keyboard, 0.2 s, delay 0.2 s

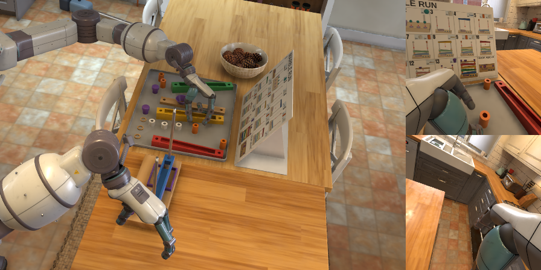R -12 1057 833, 0 100 0, 85 0 -52, 119, tips 21 -14 152, 30 130 154, 6 130 155. L 139 1301 1585, -9 82 -56, -99 0 16, 19, tips 21 -31 153, 22 -86 155, 9 -54 93. Base. Camera 1345, 8 65 75, 99 -12 0

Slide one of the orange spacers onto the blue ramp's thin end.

L> f8 s6
